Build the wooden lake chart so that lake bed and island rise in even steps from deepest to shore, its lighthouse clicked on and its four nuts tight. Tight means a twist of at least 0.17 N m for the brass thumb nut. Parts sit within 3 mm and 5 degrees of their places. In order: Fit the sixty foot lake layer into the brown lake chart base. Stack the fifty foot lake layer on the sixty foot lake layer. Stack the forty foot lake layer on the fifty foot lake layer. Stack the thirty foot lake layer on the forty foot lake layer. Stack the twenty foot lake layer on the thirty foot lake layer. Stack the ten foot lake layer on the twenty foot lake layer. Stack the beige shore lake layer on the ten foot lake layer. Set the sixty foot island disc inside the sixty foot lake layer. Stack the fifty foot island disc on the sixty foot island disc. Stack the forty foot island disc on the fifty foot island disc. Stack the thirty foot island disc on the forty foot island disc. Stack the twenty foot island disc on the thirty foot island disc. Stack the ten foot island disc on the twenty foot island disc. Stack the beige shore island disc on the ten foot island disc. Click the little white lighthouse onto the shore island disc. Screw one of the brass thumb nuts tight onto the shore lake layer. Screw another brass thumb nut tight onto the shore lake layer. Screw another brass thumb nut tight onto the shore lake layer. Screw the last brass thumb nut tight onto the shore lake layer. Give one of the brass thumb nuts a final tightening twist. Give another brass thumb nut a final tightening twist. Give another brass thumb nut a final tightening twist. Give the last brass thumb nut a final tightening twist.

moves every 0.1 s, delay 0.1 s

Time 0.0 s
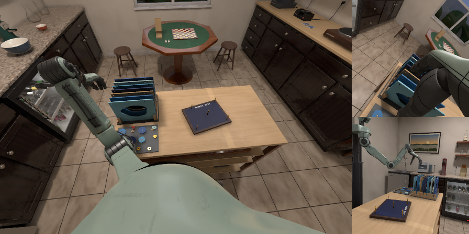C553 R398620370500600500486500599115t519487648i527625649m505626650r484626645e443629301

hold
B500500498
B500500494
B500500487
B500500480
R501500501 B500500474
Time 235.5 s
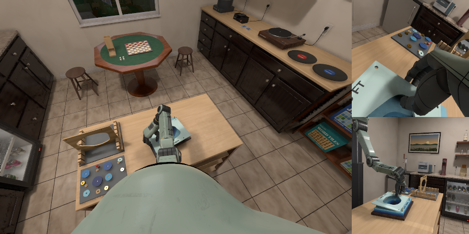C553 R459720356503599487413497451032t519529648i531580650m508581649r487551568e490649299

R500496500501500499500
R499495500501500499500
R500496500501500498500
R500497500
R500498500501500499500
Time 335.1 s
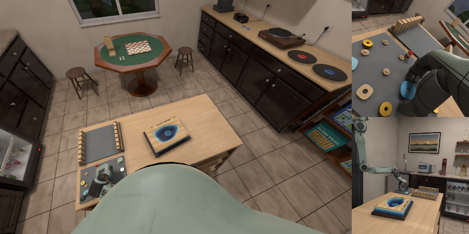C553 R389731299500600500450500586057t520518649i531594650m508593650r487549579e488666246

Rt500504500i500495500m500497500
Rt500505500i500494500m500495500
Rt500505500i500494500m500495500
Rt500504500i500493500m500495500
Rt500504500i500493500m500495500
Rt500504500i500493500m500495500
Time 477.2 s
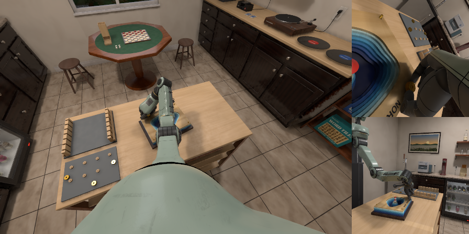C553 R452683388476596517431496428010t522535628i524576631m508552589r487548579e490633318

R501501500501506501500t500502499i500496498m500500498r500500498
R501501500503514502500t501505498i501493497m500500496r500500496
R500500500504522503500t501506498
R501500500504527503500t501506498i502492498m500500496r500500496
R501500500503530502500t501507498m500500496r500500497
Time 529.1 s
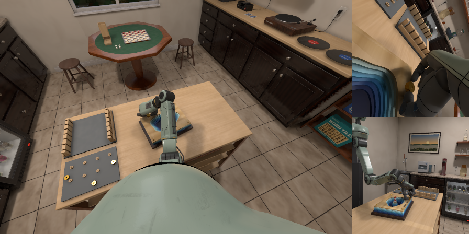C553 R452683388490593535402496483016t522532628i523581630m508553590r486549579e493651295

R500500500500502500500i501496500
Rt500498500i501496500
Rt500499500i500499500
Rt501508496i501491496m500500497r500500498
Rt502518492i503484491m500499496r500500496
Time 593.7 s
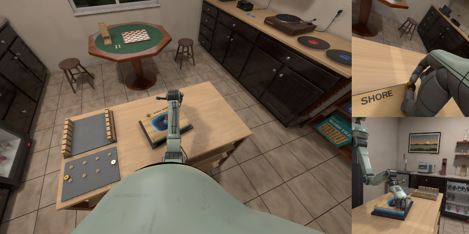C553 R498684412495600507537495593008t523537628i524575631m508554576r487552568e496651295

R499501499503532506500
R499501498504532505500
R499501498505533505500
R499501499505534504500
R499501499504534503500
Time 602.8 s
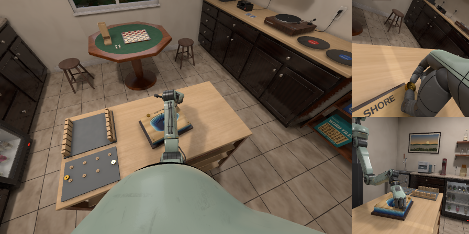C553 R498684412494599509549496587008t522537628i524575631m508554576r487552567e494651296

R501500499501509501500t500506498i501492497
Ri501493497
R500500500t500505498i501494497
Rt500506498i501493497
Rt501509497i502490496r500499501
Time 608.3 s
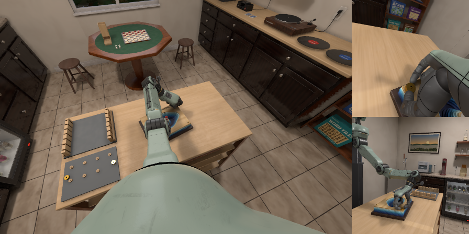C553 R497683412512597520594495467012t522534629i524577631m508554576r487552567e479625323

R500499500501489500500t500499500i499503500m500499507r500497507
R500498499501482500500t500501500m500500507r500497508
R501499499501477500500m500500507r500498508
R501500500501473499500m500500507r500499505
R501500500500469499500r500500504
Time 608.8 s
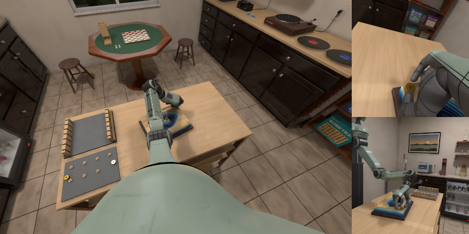C553 R497682412506597524600496492017t522531628i523581630m508553583r487549576e481636313

R502500500498466500500m500500504
R502500500497465499500
R501500501497465498500
R501501501496466497500
R501501501495467496500
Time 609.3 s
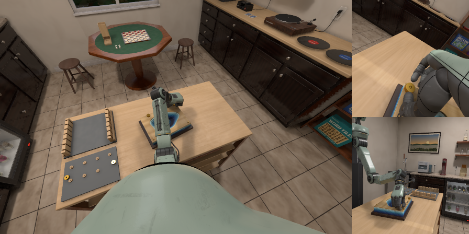C553 R497682412494598519584495553016t522531629i523581630m508553590r487549579e489649299

R501501502495467495500
R500502501496468495500
R500502501497471495500
R501502501498477496500
R500501501499484497500
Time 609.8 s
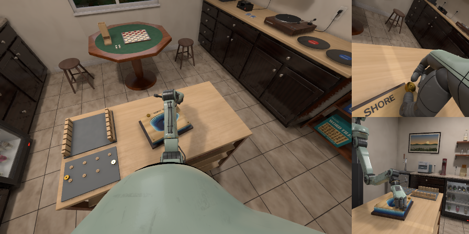C553 R498683412496600506538496592016t522531629i523581630m508553590r487549579e495651296

R500501501
R500500500500498500500
R500500500
hold
Rt500502500i500498500
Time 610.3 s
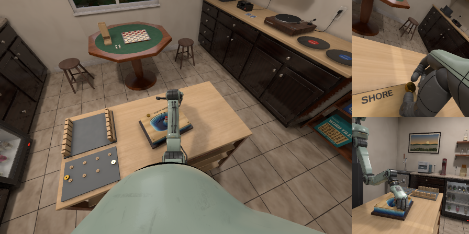C553 R498684412498600505524496597016t522531629i523581630m508553590r487549579e497651296

R500500500500501500500t500505500i501495500
hold
R500500500500501500500i501495500
Rt500497500i500495500
Rt500502498i500496498m500500499
Rt501510496i502490495m500500496r500500497
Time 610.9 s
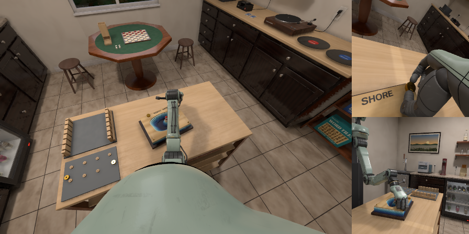C553 R498684412498600505525496597011t522534629i524576631m508553590r487549579e497651296

Rt502518492i503484491
R500500500500501500500t502518492i503484491m500500496r500500496
R500500500500503501500t502519492i503481491m500500496r500500497
R500500500501507502500m500500496r500500497
R500500499501513503500m500500496r500500497
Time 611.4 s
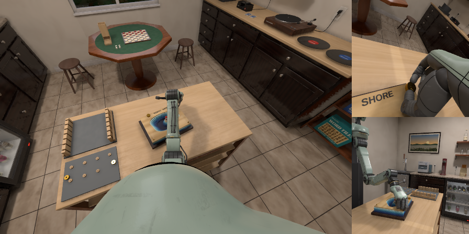C553 R498684412497600505527496596008t522536628i524574630m508553584r487549575e496651296

R500501499501517503500t503519491m500500496r500501497
R500501499502519504500
R500501499502518504500i504481490m500500497r500501497
R500501499502514503500m500501497r500501497
R500501500501509501500
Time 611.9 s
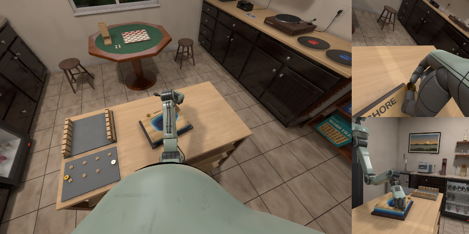C553 R498684412493599510555496583008t522536628i524574631m508553579r487550571e494651296

Rm500501498r500501498
hold
hold
R499500501501503501500
R499501500501507502500
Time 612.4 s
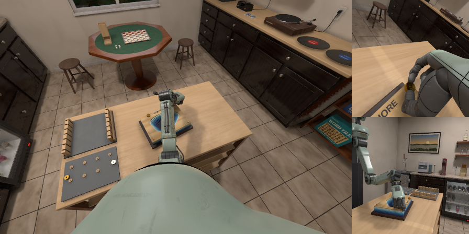C553 R498684412493599511562496578008t521537628i529574631m508554576r487551568e493651296

R499501500501509502500
R500501500502508501500t506519491i499481489
R500500500501505500500
hold
R500501500
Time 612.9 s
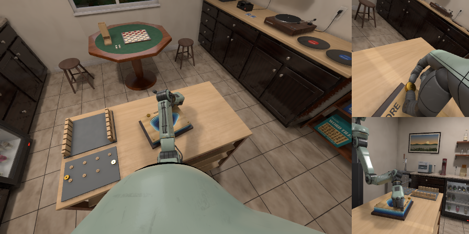C553 R498684412492599515572495569008t520537628i525574631m508554576r487551568e492650297

hold
hold
R500501500501504501500
R500501500502508501500
R500501500502509501500
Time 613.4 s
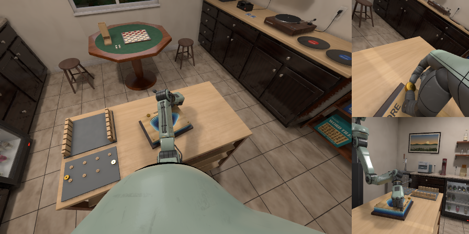C553 R498684412492598516575496566008t521537628i524574631m508554576r487551568e491650297

R500501500501508501500
R500501500500505501500t507519491i503482490
hold
hold
R500501500501504500500
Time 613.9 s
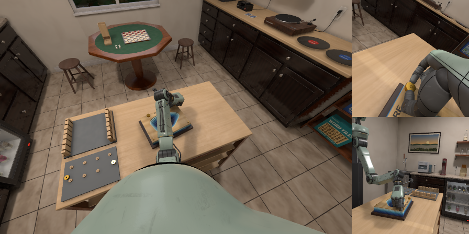C553 R498684412492598517581496559008t522536629i524574631m508554576r487551568e490650298

R499501500502508501500
R499501500502509501500
R499501500501509500500
R499501501500506500500
hold
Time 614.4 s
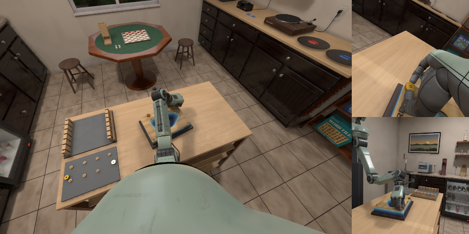C553 R498684412494598521588495548008t523536628i524574631m508554576r487551568e489649299

hold
R500501501501503500500
R499500500501508500500
R499501500501514500500
R499501500502517501500
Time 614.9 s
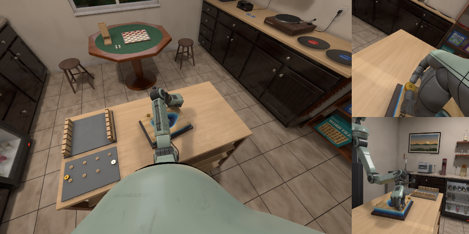C553 R498684412495597522592495539008t522536628i524574631m508554576r487551568e488648300

R499501500502515501500
R499500501501510500500
R499500501500505500500
hold
hold
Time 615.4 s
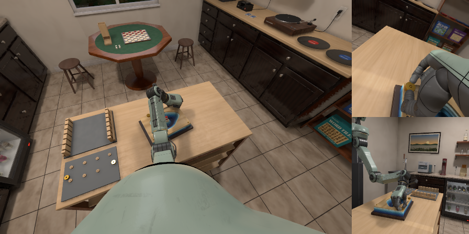C553 R497684412499597524598496521008t522537628i524574631m508554576r487551568e485645304

R500500501500504500500
R499500501500508500500
R499501500501513500500
R499501500501517500500
R499500500500515499500
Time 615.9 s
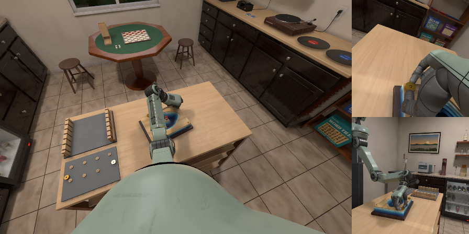C553 R497684412502597525600496507008t522537628i524574631m508554576r487551568e484642307

R499500501499511499500
R500500500500506500500
hold
hold
R500500501500504500500
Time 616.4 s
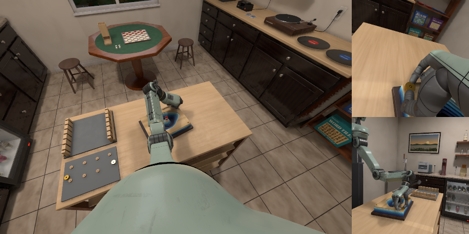C553 R497684412506597524600495493008t522537628i524574631m508554576r487551568e481638312

R499501501500509500500
R499501501499514500500
R499501501499518500500
R499501501499515500500
R500501500499510500500
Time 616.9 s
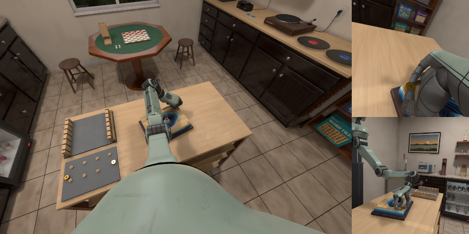C553 R497684412511597522596495472008t522537628i524574631m508554576r487551568e479630319

R500501500
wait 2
R500500500t503510496i501490495
R500499501500499500500t499500500i500499500
R500498501t500499500i500501500
hold
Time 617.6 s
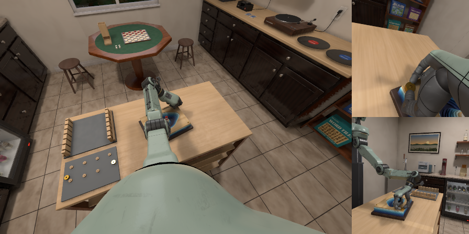C553 R497684412512597520594495467008t521536628i524574631m508554576r487551568e479625322

Rt501499500i500501500
R500499500t501498500
R500499500500498500500t501494499i500505499m500500501r500500501
R500499500500494500500t500494500i499507499m500499506r500498506
R500499500501488500500t500498500i499505499m500499507r500497508
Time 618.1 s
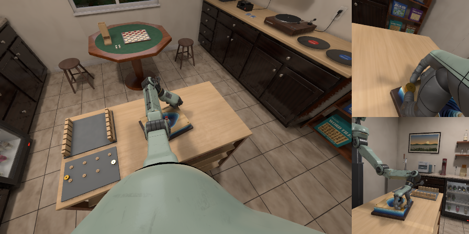C553 R497683412511597521595495470016t522531628i524579631m508554576r487551568e479626322

R501499499501482500500t500501501i499501500m500500507r500498508
R501499499501476500500m499500507r500499506
R502500500501471500500m499499506
R502501500499467500500m500499505r500500502
R501500500498464499500
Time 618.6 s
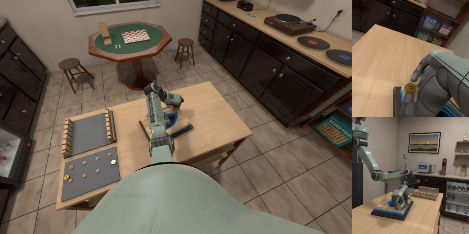C553 R497683412500597523598496519016t522531629i523581631m508552588r487548579e485644305

R501500500497464499500m500500501
R502500500496465498500
R501500501496466497500
R500500502496466496500
R501500501496467494500
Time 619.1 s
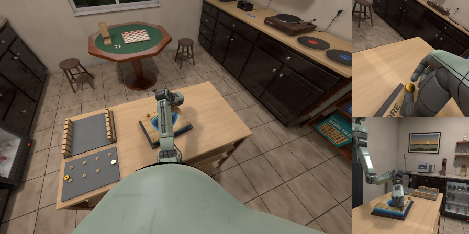C553 R497682412492599512564495576016t522531629i523581631m508552589r487548579e492651296

R501500501496468494500
R500500501496468494500
R500499502498468494500
R500500501499468495500
R500500501500467496500
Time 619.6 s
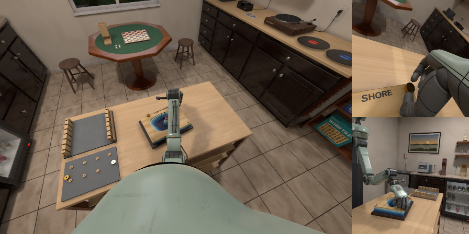C553 R498682412499600504514496599016t522531629i523581631m508552589r487548579e497651296

R500500501500467495500
R500501500501467494500
R500500500503467493500
R500500500505467491500
R499500500506467491500
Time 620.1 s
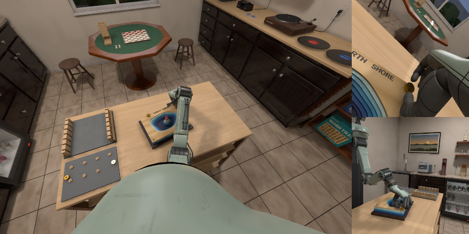C553 R498682413508599510452495588016t522531629i523581631m508552589r487548579e503648300

R499500500507467492500
R500499500508467493500
R500501499508467494500
R500501500507466496500
R500501501505466498500
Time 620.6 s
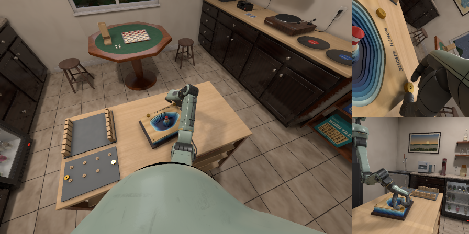C553 R497682413510595531409496541016t522531629i523581631m508552589r487548579e507645304

R500502501503467499500
R500503500501470500500
R500502500500476501500
R500501500499484500500
R500500500499491500500
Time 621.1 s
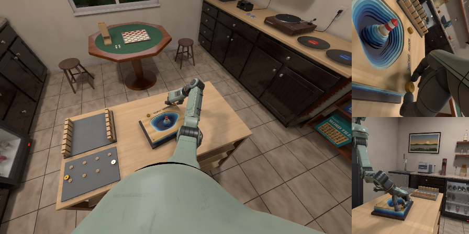C553 R496683414491593536401496488016t522531629i523581631m508552589r487548579e513632317

hold
hold
R500500499t500501500i500498500
R500500499500501500500t501505500i501495500
Ri501495500
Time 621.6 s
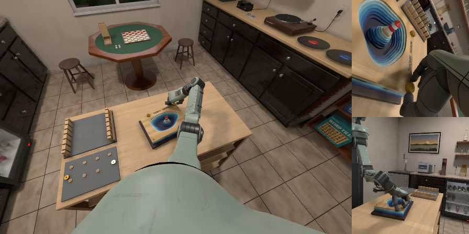C553 R496683414490593535402495483014t522532629i523579631m508552589r487548579e514629320

R500500500500501500500t500504500i500495500
Ri500495500
Rt500497500i500498500
Rt500504497i501493496m500500499r500500499
Rt502513494i503487493m500500496r500500497
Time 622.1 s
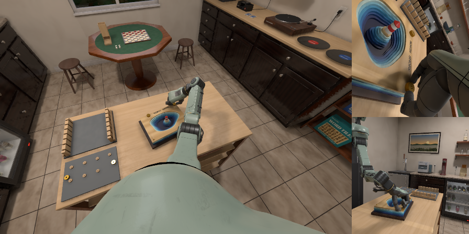C553 R496683414490593535401495484010t522534629i524575631m508552589r487548579e514629320

R500500500500502500500t502517493i503485492r500500496
R500499500501505500500t502511496i502490495m500500496
R500500500501511500500t501508497i501491497m500500496r500500497
R500500500501517499500t502510496i502489496m500500496r500500497
R500500500500520499500t502513495i502487495m500500496r500500497
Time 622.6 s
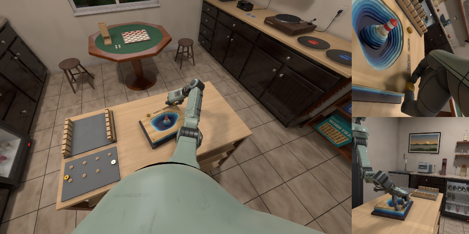C553 R497683414494593536400496496008t522536628i524574630m508552583r487548574e513633316

R500500501499520500500t503515494i502485493m500500496r500501497
R501500501499515501500t503517492i502484492m500500496r500501497
R501500502500510500500t505519491i503483491r500501497
R501500502500506500500t506520490i504482490m500501498r500501497
R501500502500502500500m500501498r500501498
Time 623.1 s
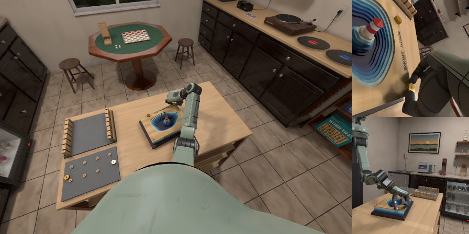C553 R497683414504593535403496523007t520536629i525573630m508552577r487549569e510641308

Rm500502498r500502499
hold
Rt502515493
Rt501505498i496493497m500499501r500499500
Rt500499500i499500500
Ri500501500
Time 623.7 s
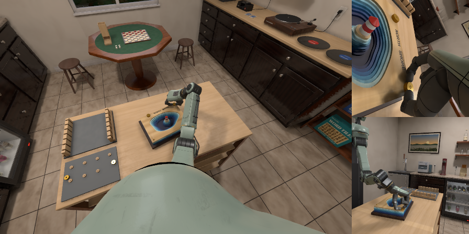C553 R497683414505593535403495525008t523536629i533572631m508554576r487551568e509642308

Rt500499500i501501500
Rt500499500i501502500
Rt500497500i499506501m500499504r500499503
Rt500494501i494510501m500500507r500499506
Rt500496500i491510501m500500507r500499507
Rt500499499i490508500m500500507r500499507
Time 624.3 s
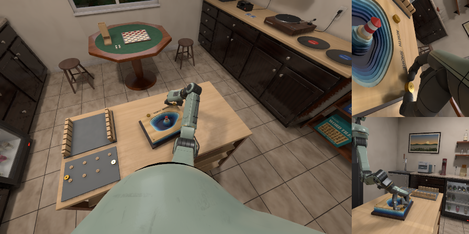C553 R497683414504594535403496524016t523531630i530579631m508553581r487549572e509642308

Rt500501499i493503499m500499506r500499506
Ri498499499m500500505
Ri501497500
hold
hold
R500500500500501500500i500499500
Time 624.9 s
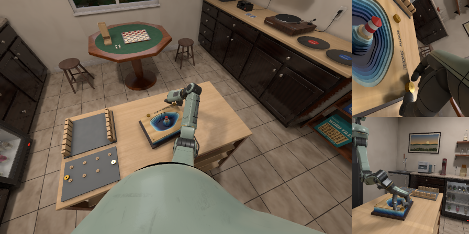C553 R497683414505594535403496524017t522531628i523582630m508553589r487548579e509642308

R500500499t500503500i500496500
R500500499500501500500i500495500
Rt500504500i500495500
Ri501495500
Rt500502500i501495500
